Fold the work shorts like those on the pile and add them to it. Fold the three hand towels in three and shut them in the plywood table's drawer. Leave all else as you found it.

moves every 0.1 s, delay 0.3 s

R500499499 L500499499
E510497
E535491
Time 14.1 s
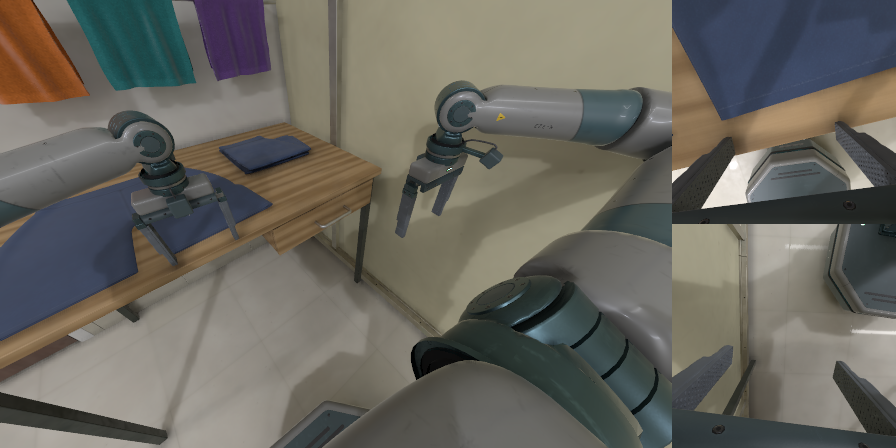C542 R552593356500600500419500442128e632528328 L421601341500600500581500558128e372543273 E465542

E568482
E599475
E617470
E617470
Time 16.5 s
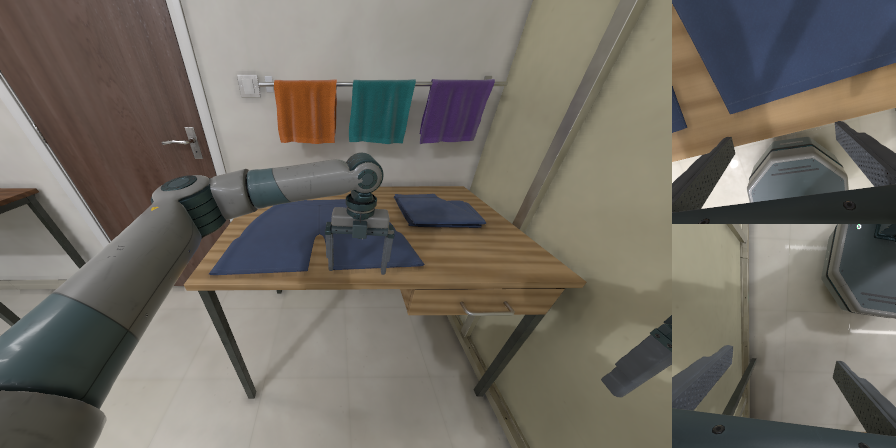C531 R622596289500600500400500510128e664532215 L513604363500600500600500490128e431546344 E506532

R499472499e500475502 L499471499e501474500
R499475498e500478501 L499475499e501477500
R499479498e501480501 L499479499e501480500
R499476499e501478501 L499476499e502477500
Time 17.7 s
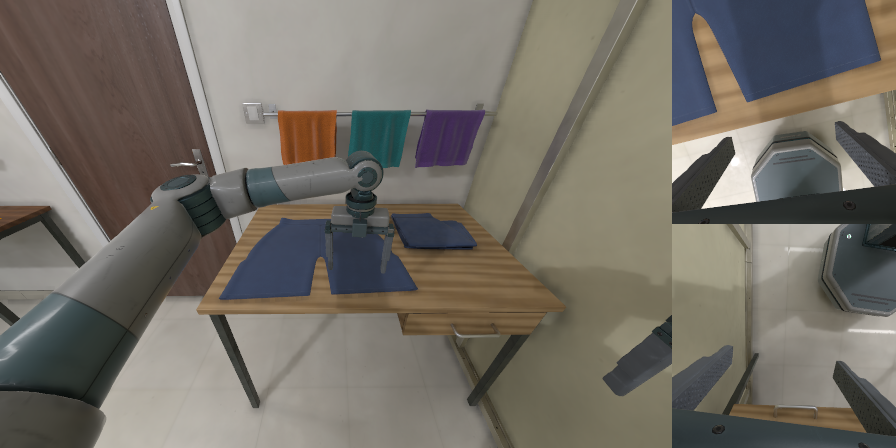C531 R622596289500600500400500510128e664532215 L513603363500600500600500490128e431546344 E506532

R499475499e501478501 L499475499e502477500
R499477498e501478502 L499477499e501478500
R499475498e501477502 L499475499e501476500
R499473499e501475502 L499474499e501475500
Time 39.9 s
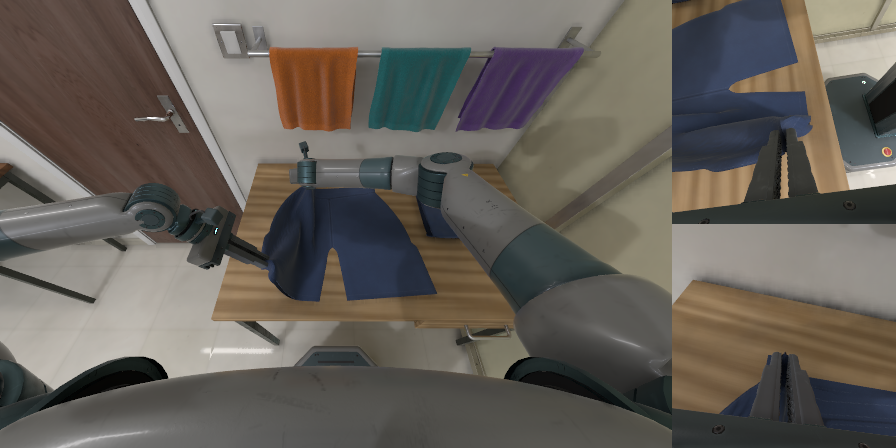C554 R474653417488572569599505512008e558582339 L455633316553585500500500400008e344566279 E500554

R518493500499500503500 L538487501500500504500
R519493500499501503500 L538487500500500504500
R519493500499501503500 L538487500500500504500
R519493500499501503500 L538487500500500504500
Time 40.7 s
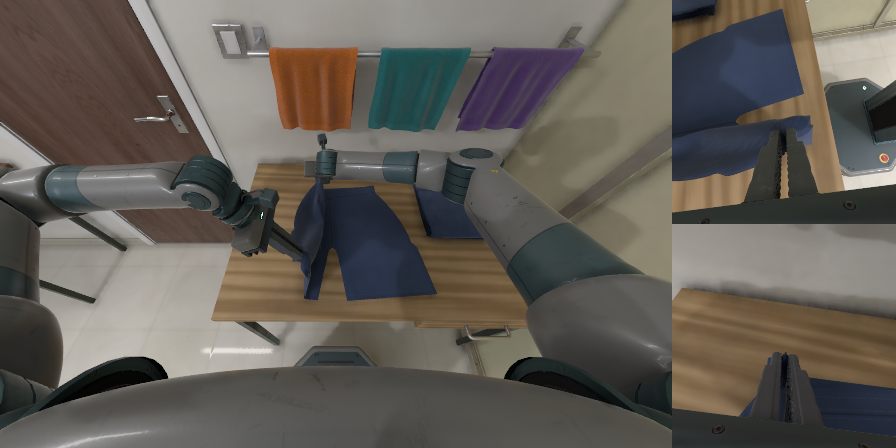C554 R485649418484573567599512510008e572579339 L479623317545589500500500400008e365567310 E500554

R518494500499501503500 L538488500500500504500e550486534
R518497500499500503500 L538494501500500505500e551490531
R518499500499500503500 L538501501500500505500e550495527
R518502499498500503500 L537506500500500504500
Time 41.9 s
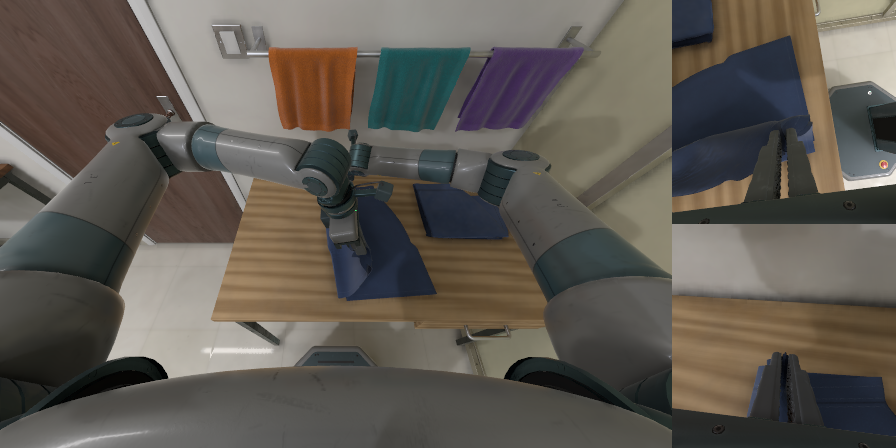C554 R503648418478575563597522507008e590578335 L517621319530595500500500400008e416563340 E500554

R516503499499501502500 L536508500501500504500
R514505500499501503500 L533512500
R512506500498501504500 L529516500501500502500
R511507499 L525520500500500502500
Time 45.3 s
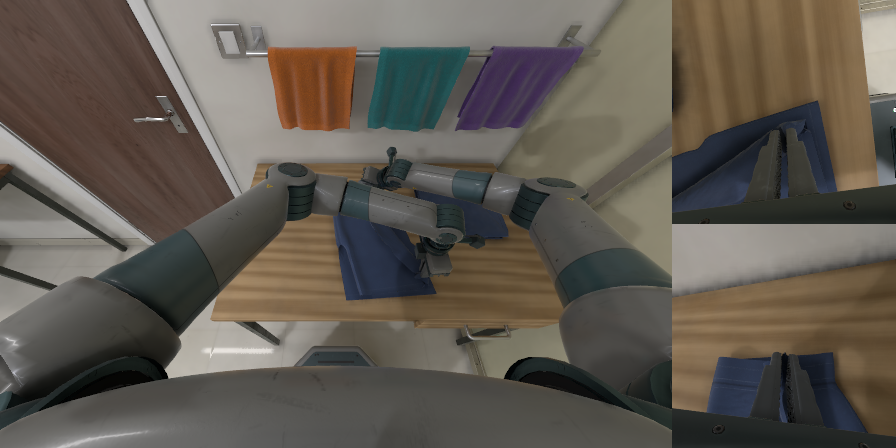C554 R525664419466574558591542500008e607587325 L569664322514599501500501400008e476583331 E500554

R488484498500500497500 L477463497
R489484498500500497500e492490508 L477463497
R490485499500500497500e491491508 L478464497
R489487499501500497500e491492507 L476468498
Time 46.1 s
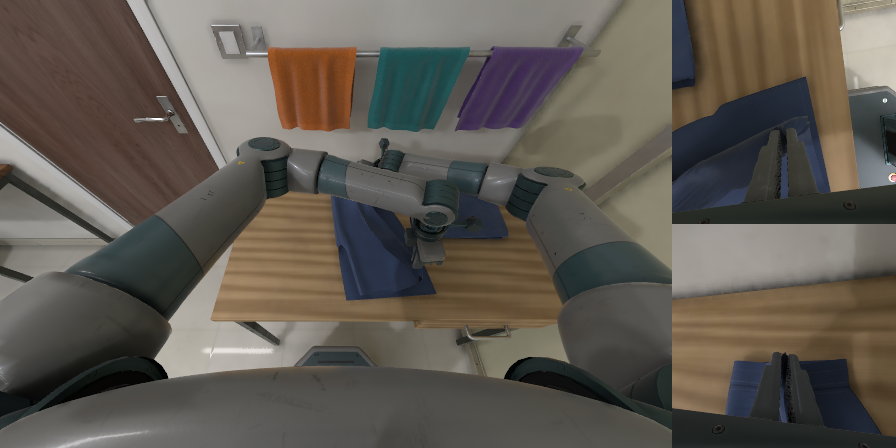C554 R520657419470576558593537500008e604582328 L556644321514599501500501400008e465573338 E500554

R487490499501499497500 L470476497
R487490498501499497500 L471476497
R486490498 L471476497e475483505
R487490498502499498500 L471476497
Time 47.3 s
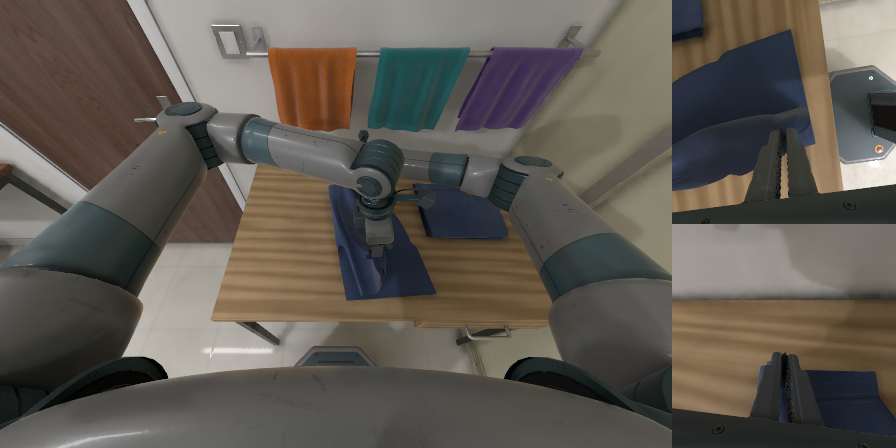C554 R506649418475575561596529504008e595580333 L524623318515599501500501400008e435559343 E500554

R483494498502499498500 L460489496500500499500
R485496499502499498500 L462495496500500499500
R486499499 L464501497500500498500
R487500498501499498500 L466505497
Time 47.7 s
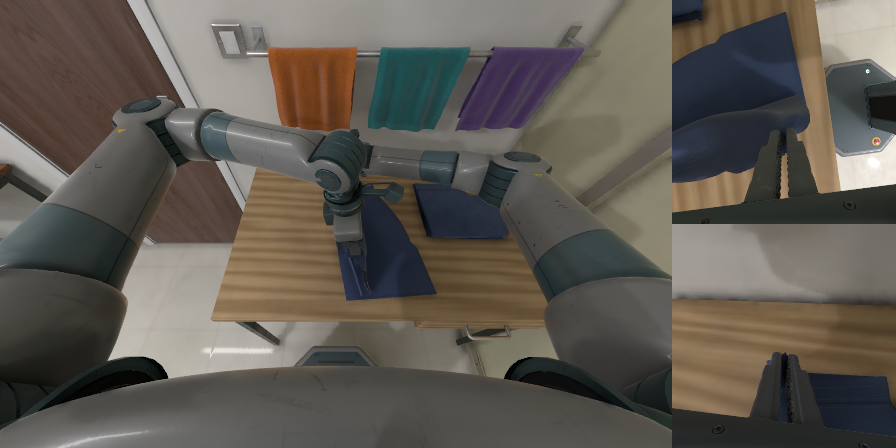C554 R501647418477574563597525506008e590579335 L510619317517599501500501400008e420557341 E500554

R488501498501499498500 L467507498499500498500
R489501498501499498500 L467507498
R489501498501500498500 L469507498500500499500
L478505498
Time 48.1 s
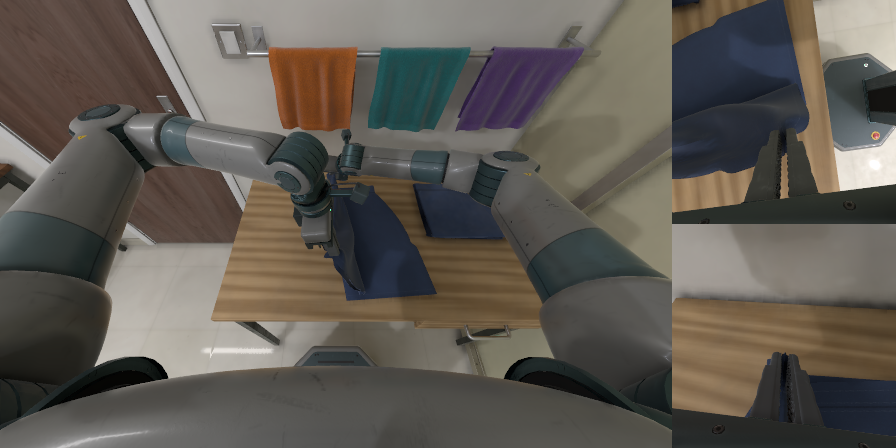C554 R496647418478574564597523508008e585579336 L498619317519598501500501400008e405558337 E500554

R496499499501500499500
hold
hold
hold
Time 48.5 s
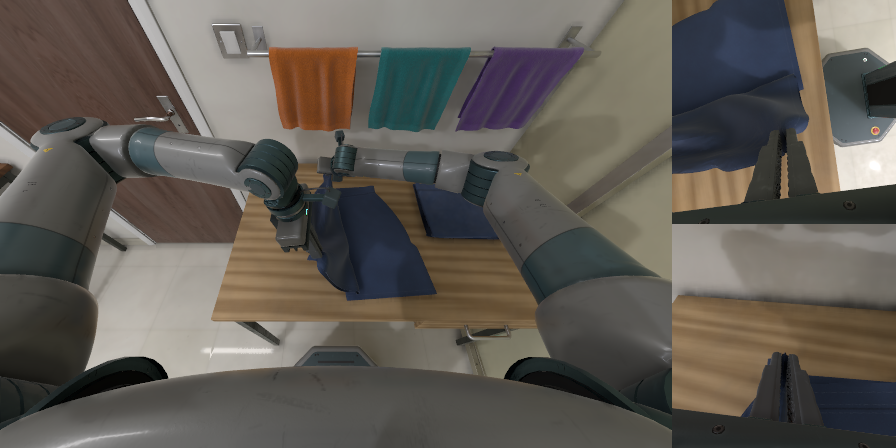C554 R493648418479574564598520508008e582580337 L488622317521598500500501400008e392560332 E500554

hold
hold
hold
R501499499
hold
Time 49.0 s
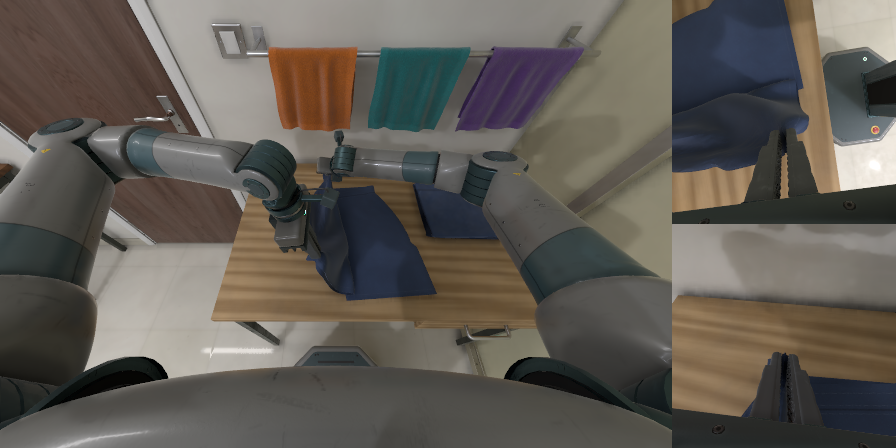C554 R493648418479573565598520508008e581580337 L488622317520598500500500400008e391560331 E500554

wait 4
L499499499
R499498498 L498499499 B500498500
R497498498 L497499499 B500496500
R495498499 L496499499 B500495500
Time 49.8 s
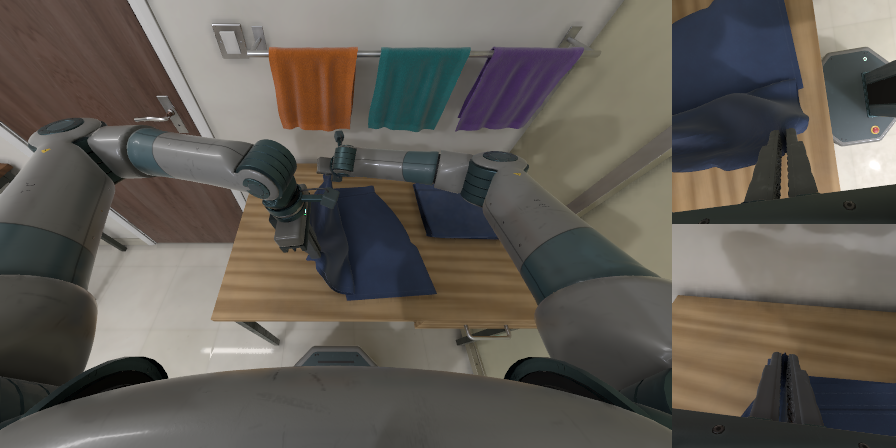C554 R493648418479573565598520508008e581580337 L488622317520598500500500400008e391560331 E500554

R494499499 L495499499 B500494500
R492499499e491498502 L492499499 B500493500
R490499499 L490499498 B500491500
R489499499 L489499498 B500490500
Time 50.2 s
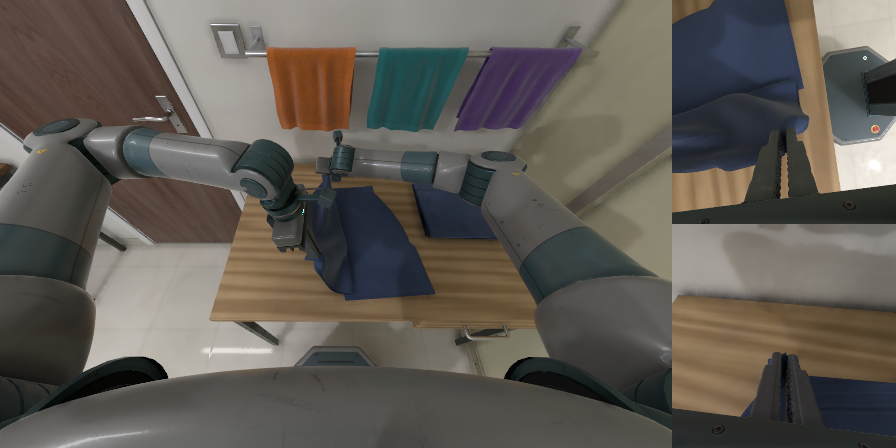C554 R491648418479573565598520508008e580580337 L486622317520598500500500400008e390560331 E500554

R488498499 L488499498 B500489500
R487498499 L487499499 B500488500
R485498499 L485499499 B500487500
R484499499 L484499499 B500487500
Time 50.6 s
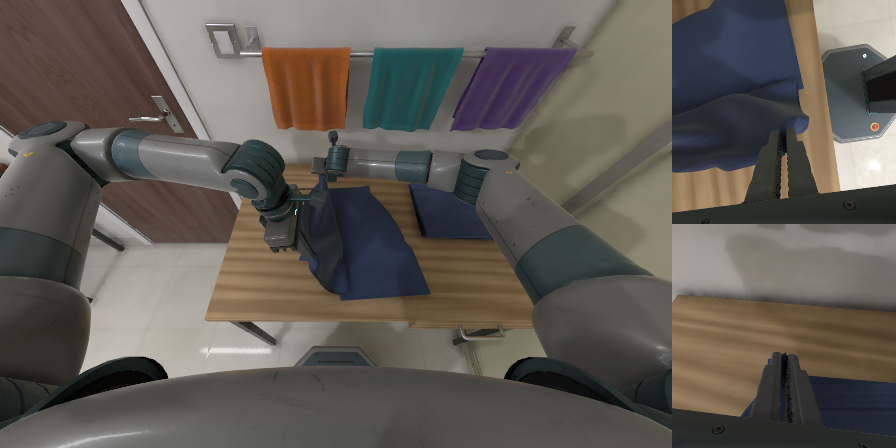C554 R488648418479574565598520508008e577580338 L483622317520598500500500400008e387560328 E500554

R483499499 L483499499 B500486500
R482499499 L482499499 B500485500
R481499499 L482499499 B500484500
R482499499 L482499499e477496484 B500484500
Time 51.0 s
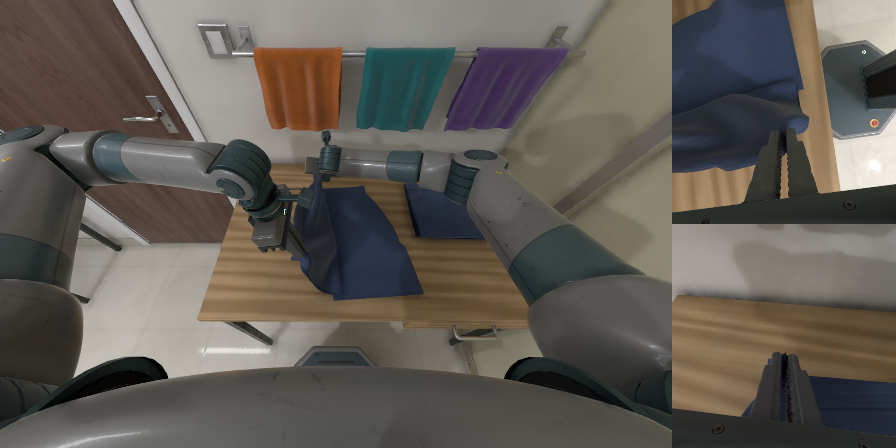C554 R483648418479574565598520508008e572580338 L477622317520598500500500400008e380560325 E500554

R481498498 L481499499e477496483 B500483500
R481498499 L480499499e477497482 B500483500
R480499498 L480499498500500500500e478498481 B500483500
R480499499 L481499499e478497481 B500483500
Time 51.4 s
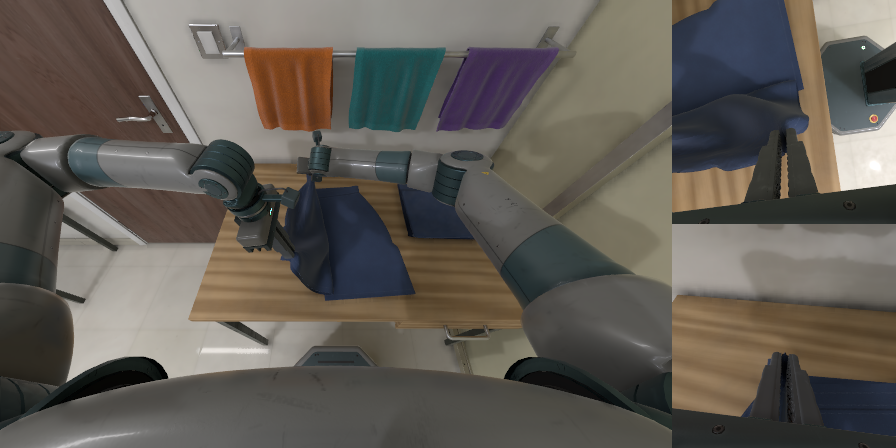C554 R476648418479574565598520508008e565581339 L471622317520598500500500400008e373559320 E500555

R479499499 L480499499 B500483500
R480498499 L480499499 B500483500
R481498499 L481499499 B500483500
R482498499e478498499 L481499499 B500484500
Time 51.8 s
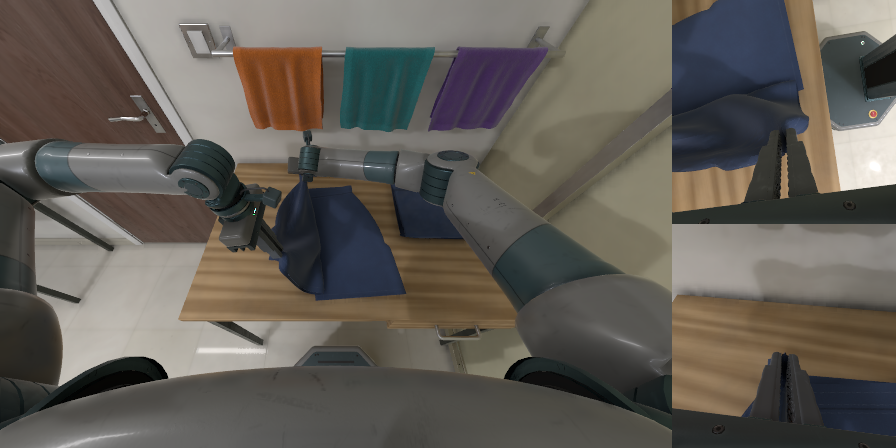C554 R469648418479574565598520508008e558581339 L463622317521598500500500400008e365558313 E500555

R482499499 L482498499 B500484500
R482498499 L482499498 B500485499
R483499498 L484499498 B500486500
R485498498 L485499499 B500487500
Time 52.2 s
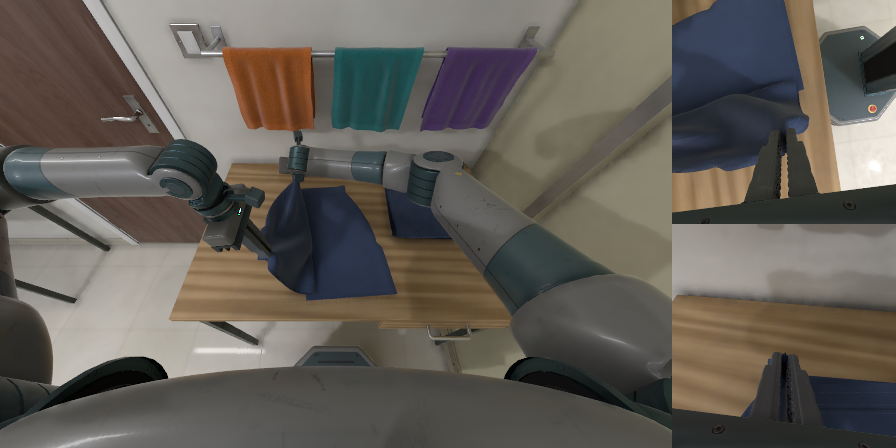C554 R462648418479574565598520508008e551581339 L456622317521598500500500400008e359557306 E500554

R485499499 L485499499 B500487500
R487498499 L487499499 B500488500
R488499499 L488499499 B500490500
R490498499 L490499499 B500491500
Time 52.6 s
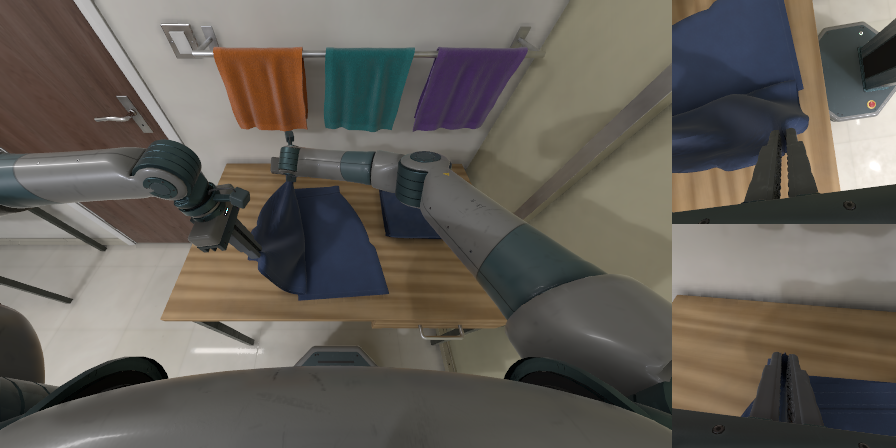C554 R456648418479574564598520508008e545581338 L451622317521598500500500400008e354556300 E500554

R490499499 L490499499 B500492500
R492499499 L492499499 B500493500
R494499499 L494498499 B500494500
R495498498 L496499499 B500496500
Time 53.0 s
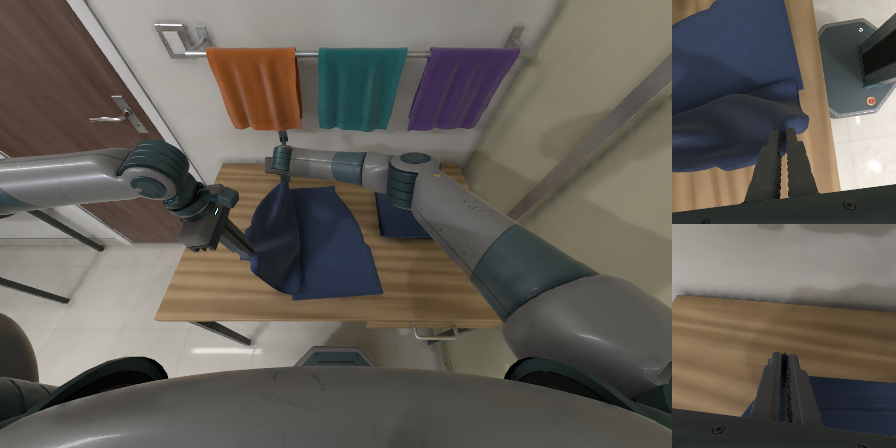C554 R451648418479574565598520508008e540581337 L446622317521598500500500400008e350556295 E500554

L497499498 B500497500
R499498499
hold
hold
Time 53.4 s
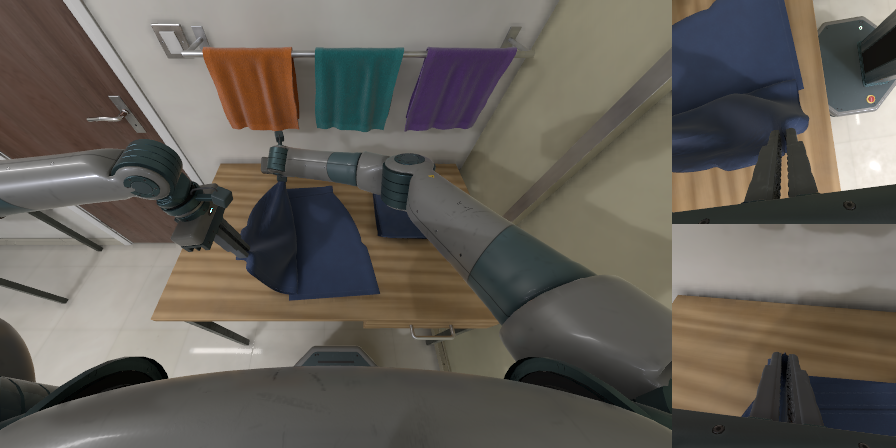C554 R448648418479574565598520508008e537581336 L443622317520598500500500400008e349555292 E500554

hold
L502497499
R502496499 L503489500500500501500
R502493499 L504480502500500502500
R503491499 L505473503500500503500
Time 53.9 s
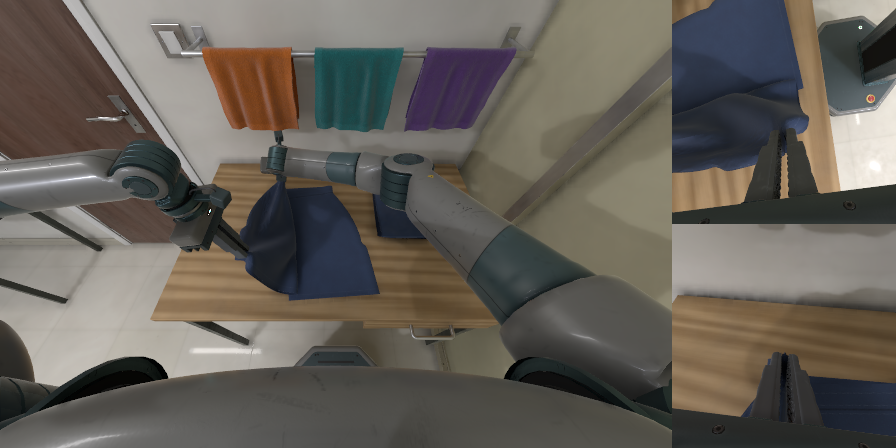C554 R448648418479574565598520508008e537581336 L443622317521598500500500400008e349555291 E500554

R503491499500500501500 L506472503500500503500
R504491499 L509473502500500504500
R504491499 L513477502500500506500
R504491499 L515479501500500507500
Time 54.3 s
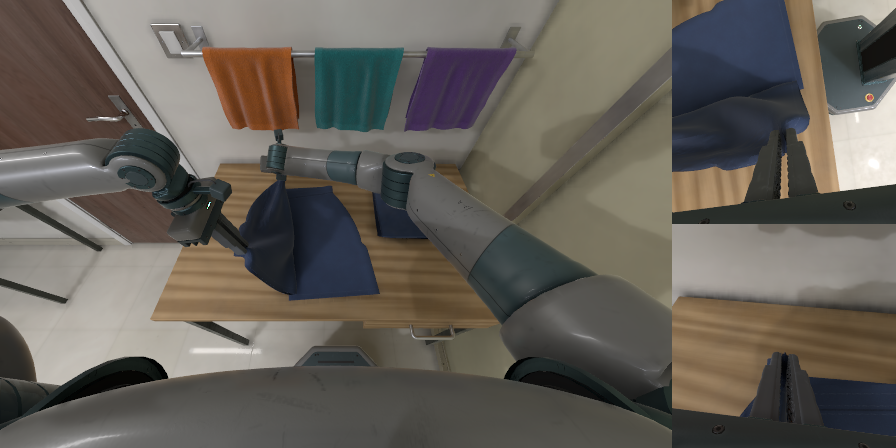C554 R449646418479573565598520508008e538580337 L444617317519598500500500400008e350553294 E500554

R504492499 L515481501499500507500
R503493499 L511486500500500505500
hold
hold
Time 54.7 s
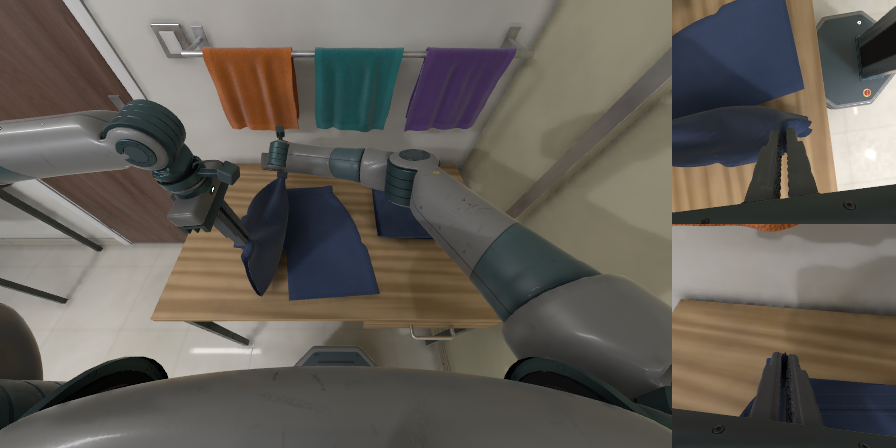C554 R450644418479573565597521508008e540579337 L447608318513599500500500400008e356548303 E500554

hold
hold
R502499499
hold
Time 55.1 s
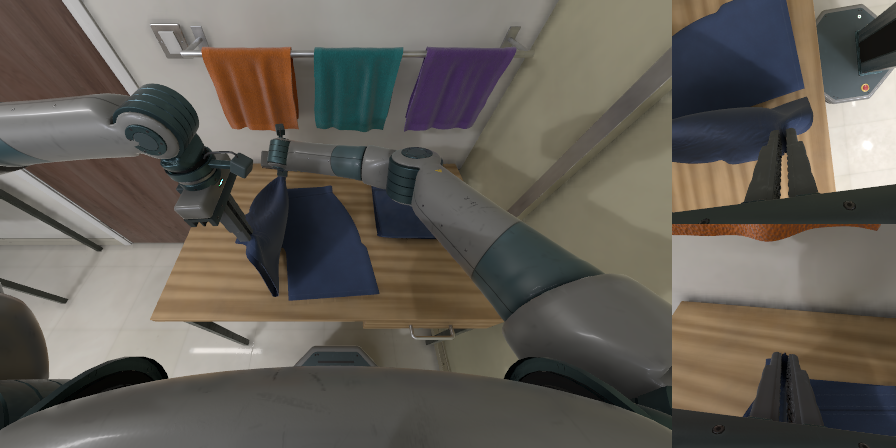C554 R450642418479573564597521508008e540578338 L450605319508600500500500400008e361545308 E500554

R503499499 L502498499
R503499499 L503498499
R503499499
hold
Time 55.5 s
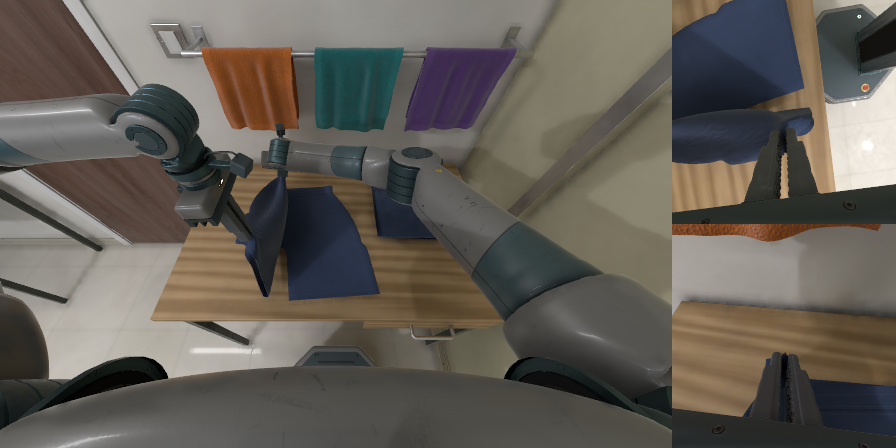C554 R450643418479573565597521508008e540578338 L450605319509600500500500400008e361545308 E500554

hold
L501499499
hold
hold
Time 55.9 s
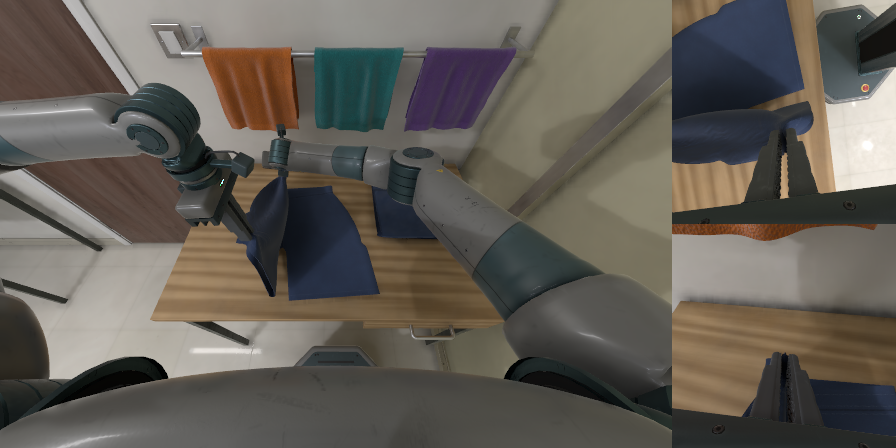C554 R451643418479573565597521508008e541578338 L450605319509600500500500400008e361545308 E500554

hold
hold
hold
hold
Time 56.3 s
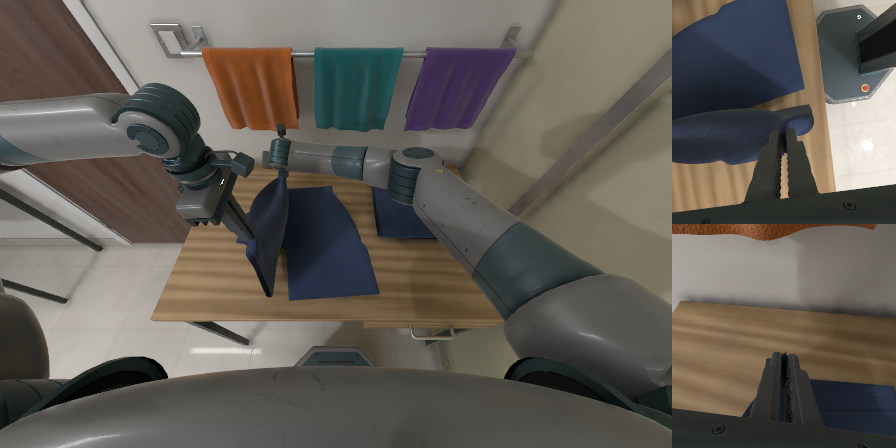C554 R451643418479573565597521508008e541578338 L450605319509600500500500400008e361545308 E500554

hold
hold
hold
R506500499499500501500 L511503498500500502500
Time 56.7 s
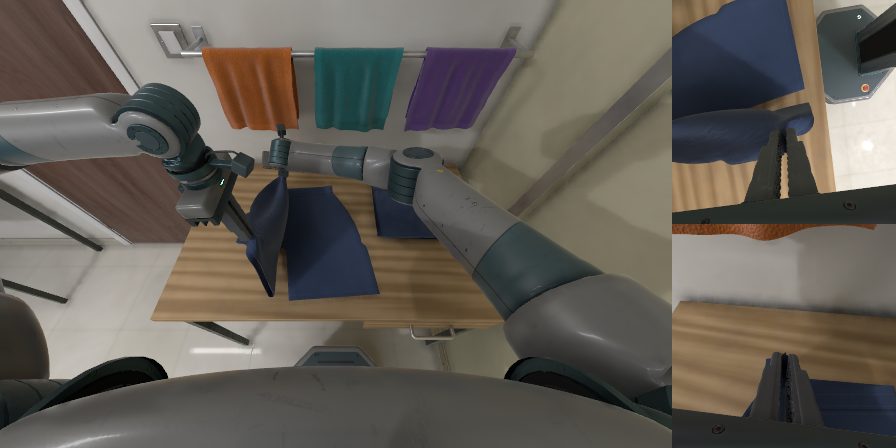C554 R451643418479573565597521508008e541578338 L450605319509600500500500400008e361545308 E500554

R511502499499500503500 L521507498500500505500
R515504500498501504500 L529510499500500507500
R516505500498501505500 L531511500500500508500
R516505500498501504500 L528514499500500508500e542501534
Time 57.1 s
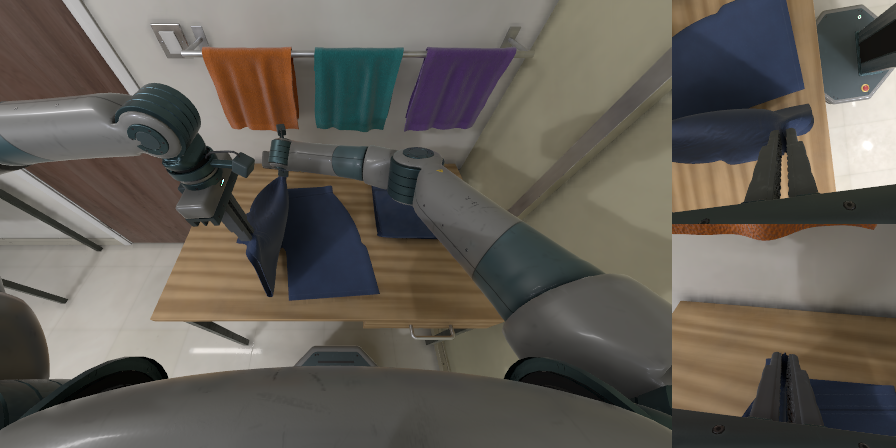C554 R451643418479574564597521508008e541578338 L451605319508600500500500400008e362545309 E500554

R513506499499501503500 L525516498500500508500
R513506499499501503500 L523518498500500508500
R512507499498501503500 L524518498500500508500
R514506500498501503500 L525518499501500507500
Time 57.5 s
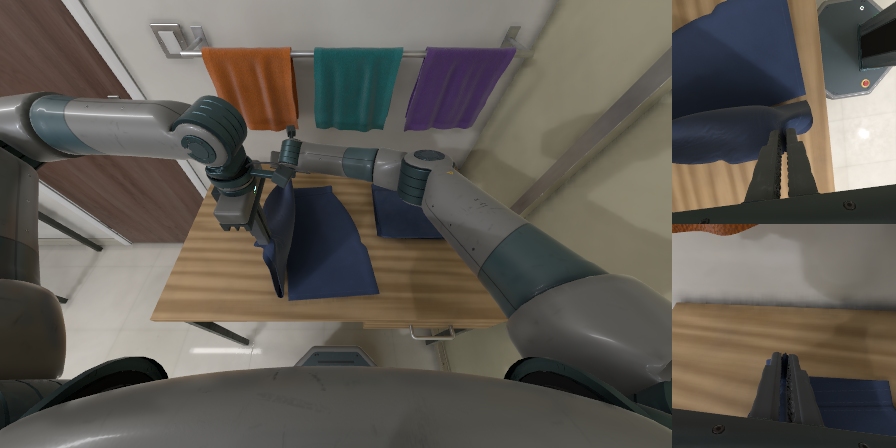C554 R456645418476574563596526507008e547580338 L460610319499600500500500400008e377545322 E500554

R514506500498501503500 L525518498501500508500
R514506499498501503500 L524519498501500508500
R513507499498500503500 L524519498500500508500
R513508499499500503500 L526521499500500507500
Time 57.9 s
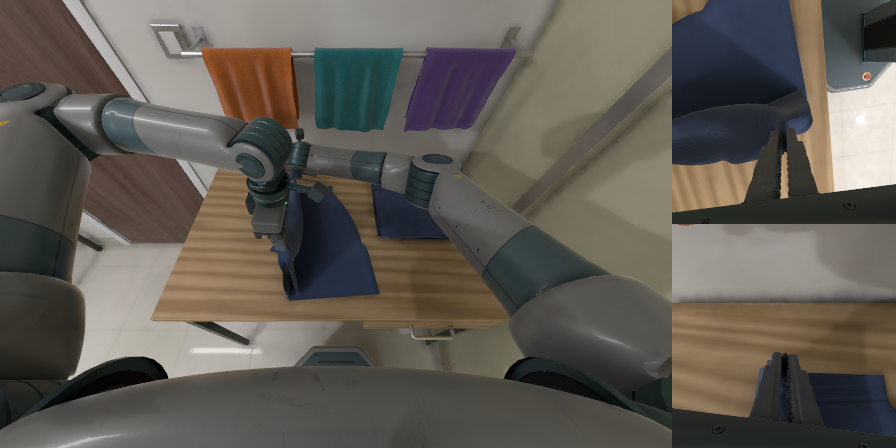C554 R460648419474574562595529505008e552583338 L468617319490599500500500400008e392547332 E500554

R513508499499500503500 L528523499500500507500
R514508500499500503500 L529525498500500507500
R513508500498500503500 L529525498501500507500
R513508500498500503500 L529526498501500507500e548512507
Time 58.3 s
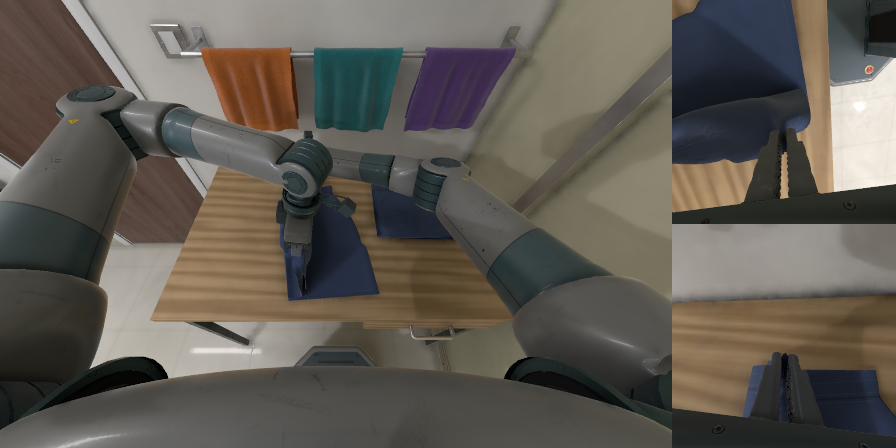C554 R464650419472575560594533503008e557585337 L476624319480598500500500400008e408551339 E500554

R513509499499501503500 L529526499501500506500e548500506
R513509499499500503500 L529526499500500506500e548499504
R512509499499500503500 L528525499500500506500e546507501
R512508500498500503500 L526525498500500506500
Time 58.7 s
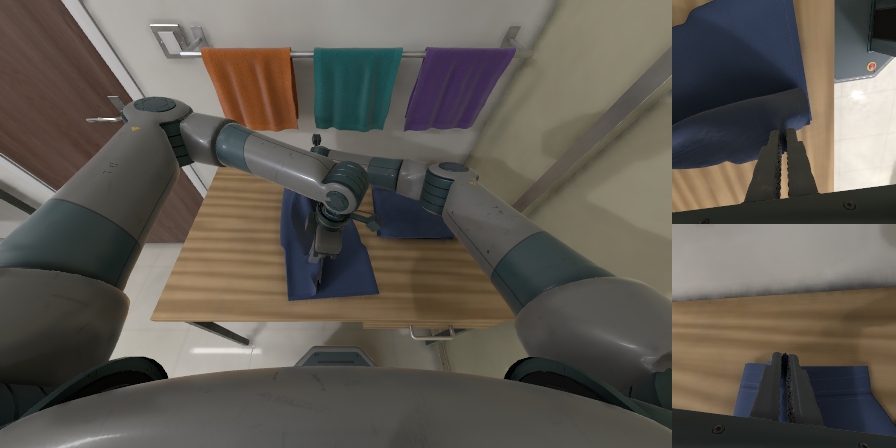C554 R468654419469575559593536503008e561587337 L486633318471596500500500400008e426557342 E500554

R511508500498500503500 L524526499501500505500
R510507499498500503500e507502499 L522526499501501505500
R510507499499500503500e507502499 L521526499500501504500
R510507499499500503500 L521525499500500504500
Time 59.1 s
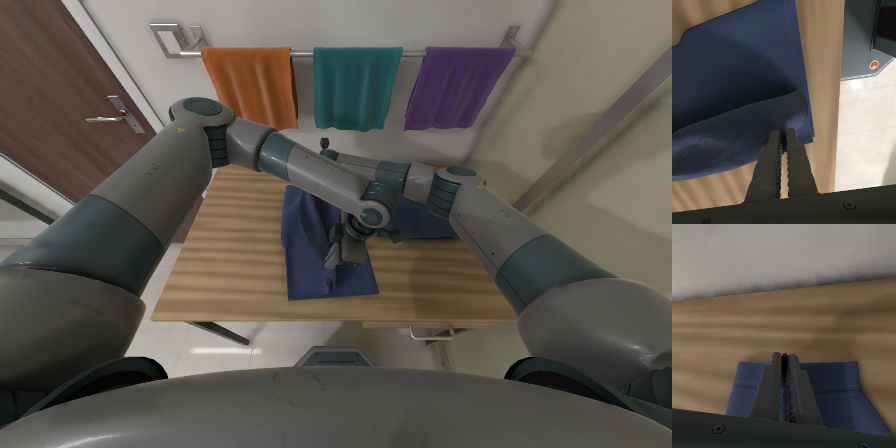C554 R473657419467575558592539502008e565589336 L496642318464593499500499400008e442559343 E500554

R509508499499500503500 L521526498500500504500
R509508499498500503500 L522526498501500505500
R509507499 L520525499501500505500
L514516499
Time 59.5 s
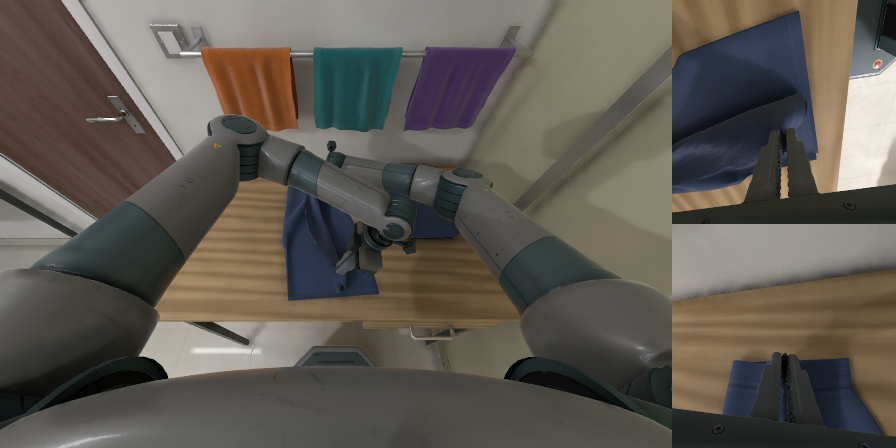C554 R476660419464575556590543501008e569590335 L503652319458591500500499400008e454566341 E500554

R503501499
L501501499
R499499499500500500500
hold
